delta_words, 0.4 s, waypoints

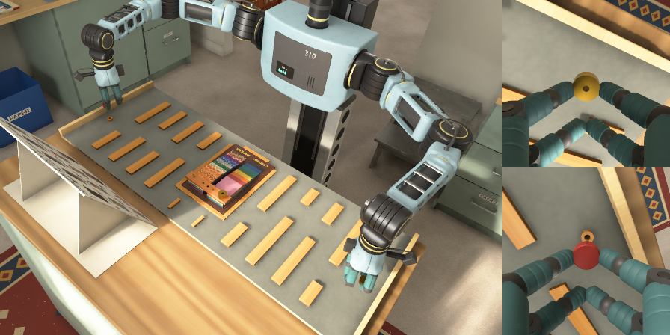R -399 780 1036, 0 100 0, -44 0 90, 18, tips 18 -17 131, 19 17 131, -19 6 127, -19 -6 127. L 282 777 437, 0 100 0, -26 0 -97, 18, tips 19 17 131, 19 -17 131, -19 -7 127, -19 7 128. Base. Camera 862, 5 71 70, 100 -6 0

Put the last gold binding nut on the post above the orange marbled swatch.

R left 1 tipaway 0 close 15t500511496i500481493m500495498r500505498 L left 89 up 12 away 61 tipaway 1 ccw 14 close 15t500489496i500516494m500506497r500495497 B500500500
